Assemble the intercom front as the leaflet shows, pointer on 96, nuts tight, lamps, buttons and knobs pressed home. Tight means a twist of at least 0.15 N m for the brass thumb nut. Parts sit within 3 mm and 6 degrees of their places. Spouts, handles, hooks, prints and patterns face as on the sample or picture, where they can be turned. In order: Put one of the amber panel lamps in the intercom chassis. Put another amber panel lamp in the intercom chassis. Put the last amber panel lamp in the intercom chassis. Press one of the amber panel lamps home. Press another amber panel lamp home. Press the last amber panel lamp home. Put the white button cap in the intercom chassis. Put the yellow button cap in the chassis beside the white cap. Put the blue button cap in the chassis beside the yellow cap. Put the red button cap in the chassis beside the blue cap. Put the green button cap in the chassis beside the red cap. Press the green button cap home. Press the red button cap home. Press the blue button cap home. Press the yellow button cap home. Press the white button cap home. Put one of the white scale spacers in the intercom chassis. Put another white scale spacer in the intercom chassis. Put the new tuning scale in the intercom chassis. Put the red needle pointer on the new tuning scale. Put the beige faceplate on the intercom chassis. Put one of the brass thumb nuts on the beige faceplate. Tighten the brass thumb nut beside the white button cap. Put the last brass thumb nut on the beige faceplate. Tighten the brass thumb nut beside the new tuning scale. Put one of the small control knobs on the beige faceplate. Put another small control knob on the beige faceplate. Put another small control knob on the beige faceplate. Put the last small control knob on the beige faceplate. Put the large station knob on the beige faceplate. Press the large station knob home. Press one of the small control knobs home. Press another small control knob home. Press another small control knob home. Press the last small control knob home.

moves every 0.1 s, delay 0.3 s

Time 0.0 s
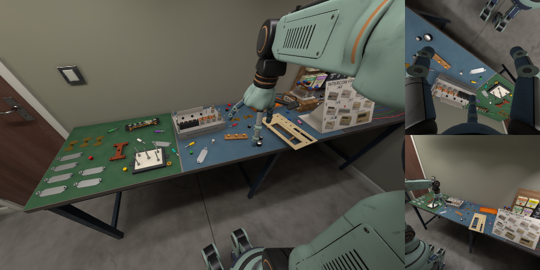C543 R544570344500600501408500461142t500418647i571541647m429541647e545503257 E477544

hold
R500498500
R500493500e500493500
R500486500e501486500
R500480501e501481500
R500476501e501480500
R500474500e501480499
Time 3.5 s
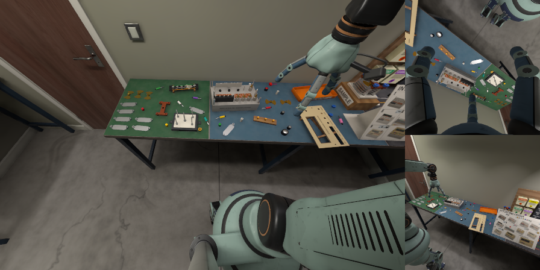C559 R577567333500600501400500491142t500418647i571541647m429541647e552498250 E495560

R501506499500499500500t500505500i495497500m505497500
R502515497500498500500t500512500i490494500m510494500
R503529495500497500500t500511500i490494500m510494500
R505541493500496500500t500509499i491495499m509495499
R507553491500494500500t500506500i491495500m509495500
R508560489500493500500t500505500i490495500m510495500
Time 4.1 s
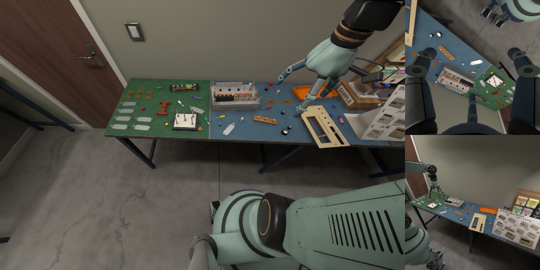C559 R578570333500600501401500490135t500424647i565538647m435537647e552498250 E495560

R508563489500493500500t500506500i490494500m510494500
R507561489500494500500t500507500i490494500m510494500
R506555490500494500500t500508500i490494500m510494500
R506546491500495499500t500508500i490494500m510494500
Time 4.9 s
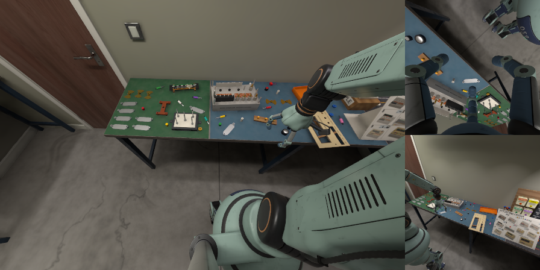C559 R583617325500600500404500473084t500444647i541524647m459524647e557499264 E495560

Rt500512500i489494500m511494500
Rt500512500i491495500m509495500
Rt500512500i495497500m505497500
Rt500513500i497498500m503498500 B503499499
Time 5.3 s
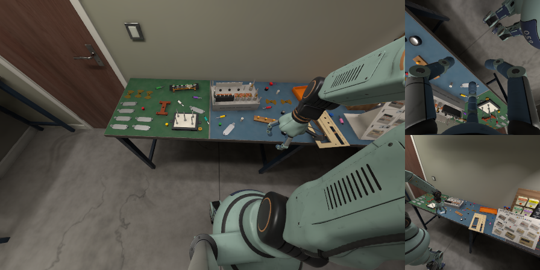C559 R584622324500600500404500471057t500456647i529517647m471516647e558500267 E495560

R500500500t500503499i494497498m506497498 B513498496
Rt500512495i482490491m518490491 B526496491
Rt500505499i495497498m505497498 B539494486
Rt500512496i490494494m510494494 B550491483
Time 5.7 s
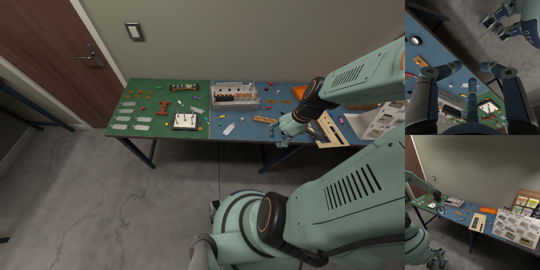C559 R584622324500600500404500471034t500472647i520512647m480512647e558500267 E495560

Rt500498503i510505505m490505505 B557490481
B560490480
Rt500495503 B559490480
B554490481
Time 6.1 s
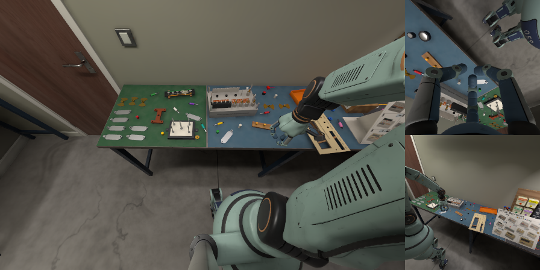C559 R584622324500600500404500471011t500481644i510506642m490506642e559500267 E495560

B547492484
B538494487
B526496491
B512498496
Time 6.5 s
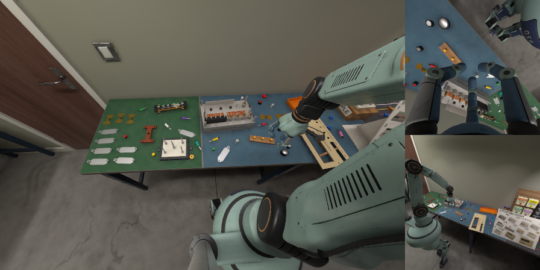C559 R584622324500600500404500471027t500478647i519510647m481510647e559500266 E495560

hold
hold
hold
hold
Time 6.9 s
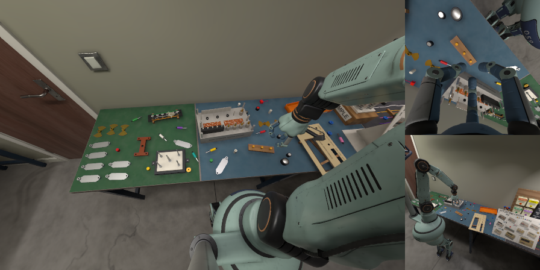C560 R584623323500600499404500471028t500478647i519511647m481511647e559500266 E495560

hold
hold
hold
R500500501
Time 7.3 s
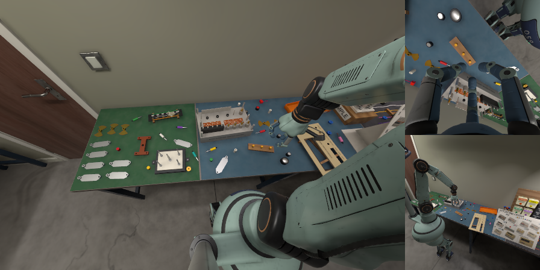C559 R584622324500600500404500471028t500478647i519511647m481511647e558500267 E495560

R500500503
R500501503
R500501502
hold
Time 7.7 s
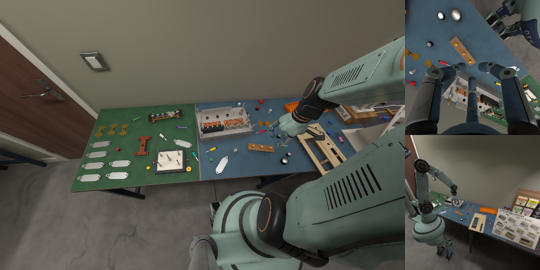C559 R584622324500600500404500471028t500478647i519511647m481511647e558500267 E495560

hold
hold
hold
hold
hold
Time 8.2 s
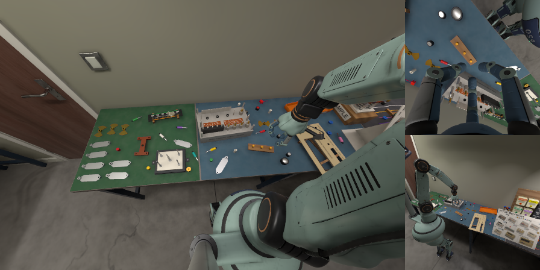C559 R584622325500600500404500471028t500478647i519511647m481511647e559500268 E495560

hold
R499505502
R496512504
R493523508
R491532512
R488542515
R486548517
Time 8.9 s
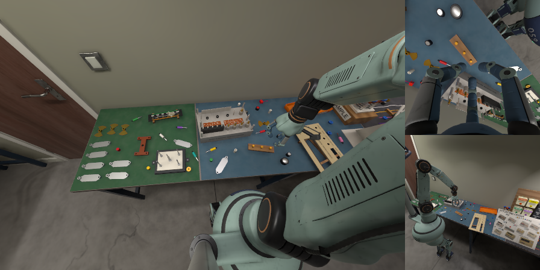C559 R583625326500600500404500471028t500478647i519511647m481511647e559501270 E495560

R486544515
R488536512
R492526509
R496516506
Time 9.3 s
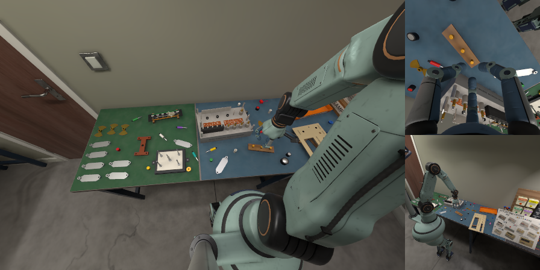C559 R578643332500600499404500471028t500478647i519511647m481511647e563507288 E495560

R498507502501499500500
hold
hold
hold
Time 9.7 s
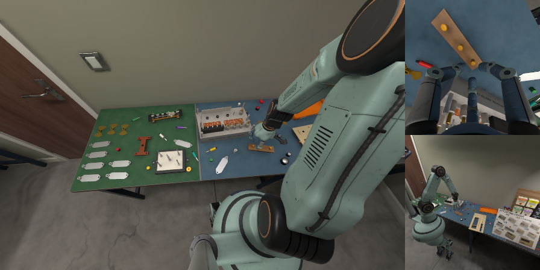C559 R575655336500600499404500471028t500478647i519511647m481511647e564514300 E495560

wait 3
R500504500t500503499i496498498m504498498
R500509500t500507497i491495496m509495496
R499514501t500503499i496498499m504498499
R499517501t500505498i493496497m507496497
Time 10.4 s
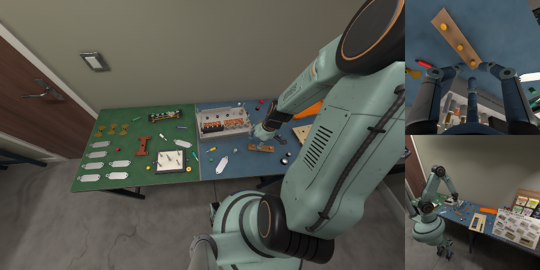C559 R574655336500600500404500470028t500478647i519511647m481511647e564514300 E495560

R500517500t500498502i504503502m496503502
R500515499
R500511499
R500507500i502501501m498501501
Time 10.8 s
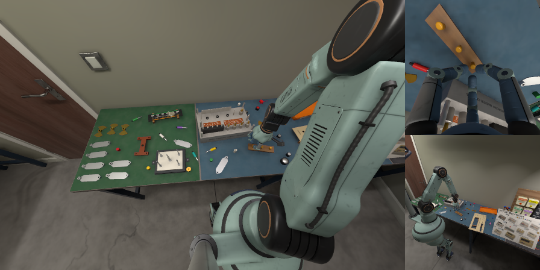C559 R574661337500600500404500470015t500483645i513507645m487507645e565518305 E495560

Rt500499500
hold
hold
Rt500505500i496497500m504497500
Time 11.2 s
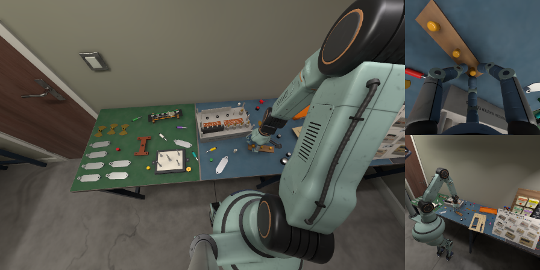C559 R574666337500600500404500470022t500481647i517510646m483510646e566521309 E495560

hold
Rt500505500i496497500m504497500
Rt500505500i495498500m505498500
Rt500505500i495498500m505498500
Rt500504499i495498498m505498498
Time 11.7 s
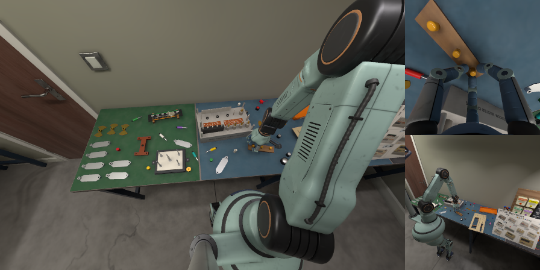C559 R574666337500600500404500470017t500484647i514508647m486508647e566522309 E495560

Rt500508495i489494493m511494493
Rt500512493i484490489m516490489
Ri485491490m515491490
Rt500512494i485491490m516491490
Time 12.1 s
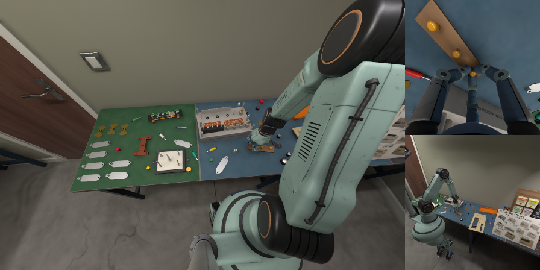C559 R574666337500600500404500470009t500488647i511507647m489506647e566521309 E495560

Rt500512493i484491490
hold
hold
R500499500
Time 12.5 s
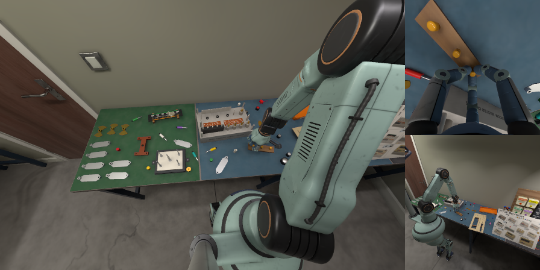C559 R574666337500600500404500470006t500489646i510505646m490505646e566522309 E495560

R499495500
R499490500
R494482501
R486472502
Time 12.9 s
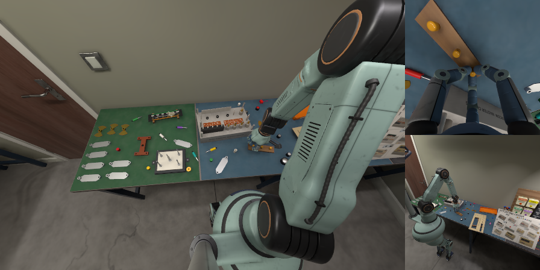C559 R574666337500600500404500470006t500489646i510505646m490506646e566521309 E495560

R475464504500501500500
R465458506
R457456508
R452456510499501500500
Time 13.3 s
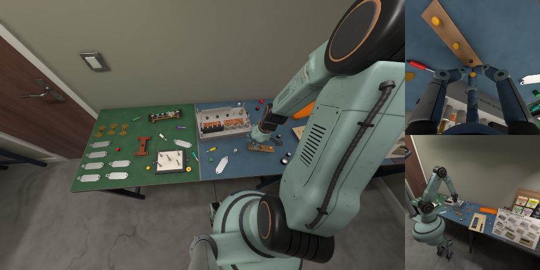C559 R571658337500600500404500470006t500489646i510505646m490506646e563516303 E495560

R450462514
R448470522
R448481532
R449491541
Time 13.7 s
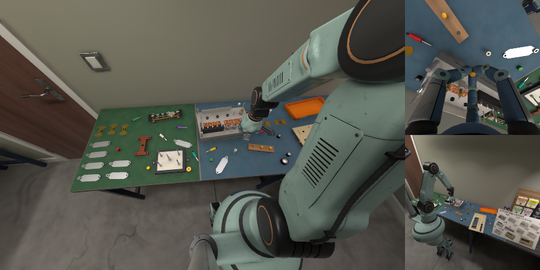C559 R553639340501600500404501472006t500489646i510505646m490506646e553507288 E495560

R451499547500501501500
R454505550
R460508546
R468510538
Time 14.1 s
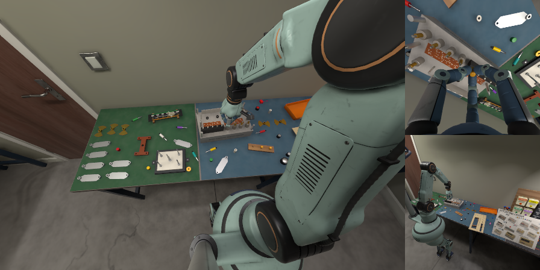C559 R531629353501600500404501472006t500489646i510505646m490506646e545509291 E495560

R478510526
R489509514
R495506506
hold
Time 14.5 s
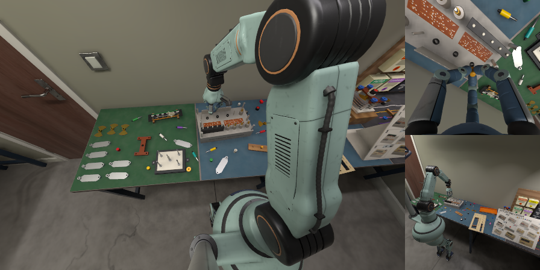C559 R513632372500600499404500473006t500489646i510505646m490506646e536520305 E495560

hold
hold
hold
hold
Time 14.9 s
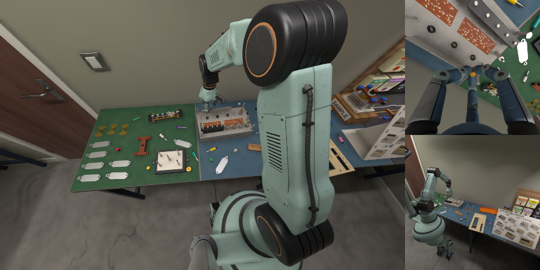C559 R510634376500600500404500473006t500489646i510505646m490506646e534523309 E495560

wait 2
R500503500
R500507500
R500514500
R500519500
R500520500
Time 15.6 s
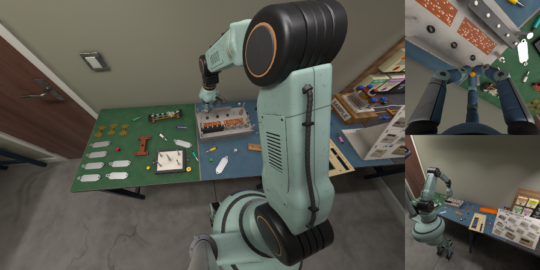C559 R510635376500600500404500473006t500489646i510505646m490506646e534523309 E495560

R499520499
R499515499
R500509500
R500504500t500511494i484492490m516490489
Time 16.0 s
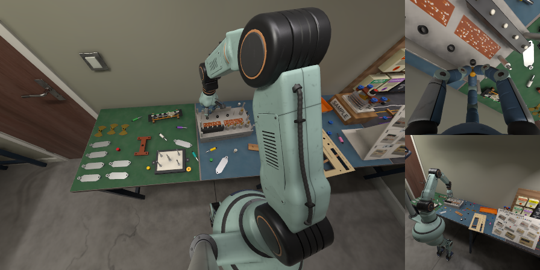C559 R510643376500600500404500473006t500489646i510505646m490506646e533526312 E495560

hold
R500500500
hold
hold
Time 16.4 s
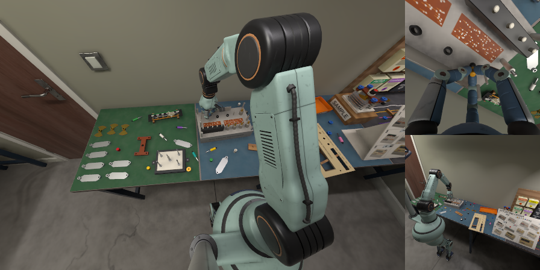C559 R509647376500600500404500473006t500489646i510506646m490505646e532528314 E495560

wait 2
R500502500
R500504500
R500506500
R500507500
R500506500
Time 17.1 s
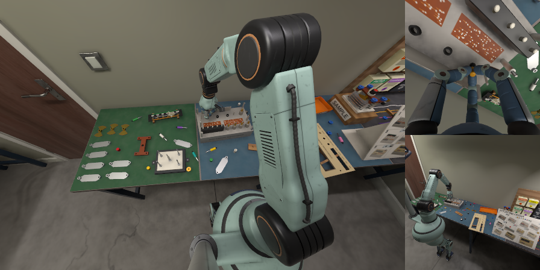C559 R509647376500600500404500473006t500489646i510506646m490505646e532528314 E495560

R500505500
hold
hold
hold
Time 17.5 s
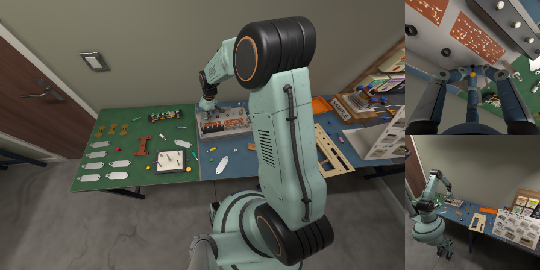C559 R509650376500600500404500473006t500489646i510506646m490505646e532530315 E495560

Rt500509495i488493493m513493492
Rt500503499i496498498m505498498
Rt500499500i501501500m499500500
Rt500497500i503502500m497501500
Rt500495500i504502500m496502500
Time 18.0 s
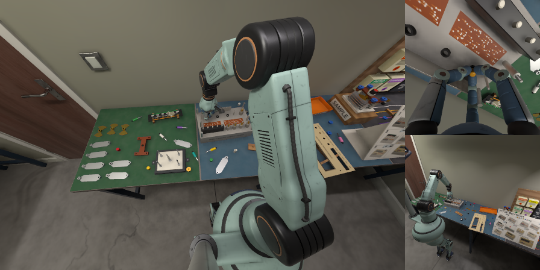C559 R509650376500600500404500473006t500489646i510506646m490505646e532530315 E495560

hold
hold
Rt500499500i501501500m498502500
Rt500499500i501501500
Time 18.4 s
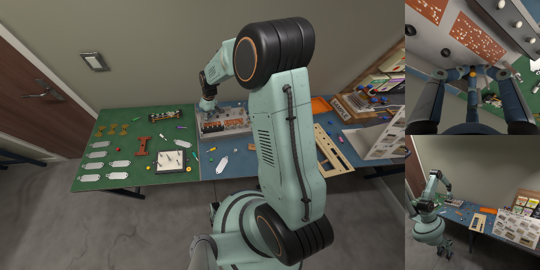C559 R509650376500600500404500473014t500485646i513508646m487507646e532530315 E495560

hold
Rm497501501
R500499500
R500498500
R499493500
R499486500
R500479500
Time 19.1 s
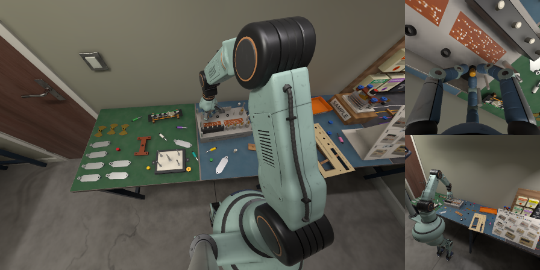C559 R509650376500600500404500473019t500483646i515509646m485509646e532530315 E495560

R502473499t500499500m501500500
R509472496i501500500
R517475491t500496500i504502500m497502500
R530481483
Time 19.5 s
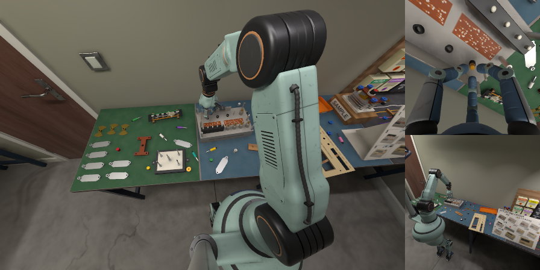C559 R509644376500600500404500473020t500483646i515509646m484509646e533527313 E495560

R542485477
R552490472
R557495469t500499500
R558498468
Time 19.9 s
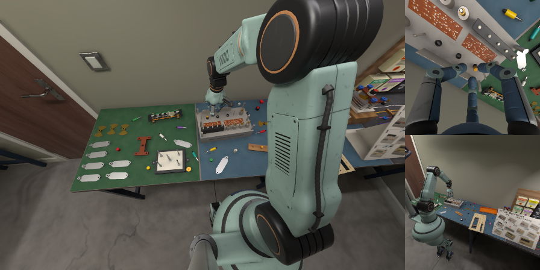C559 R519633370499600500404500473026t500479646i518510646m482511646e538519305 E495560

R558500468499499499500
R558505469
R556512470
R553521471
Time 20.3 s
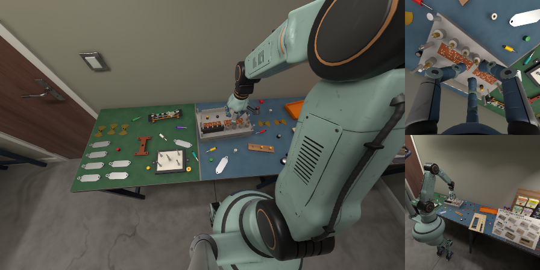C559 R544631357499600500404499473028t500478646i519511646m481511647e549510294 E495560

R550528473500499499500
R546532476
R540534479
R530531484
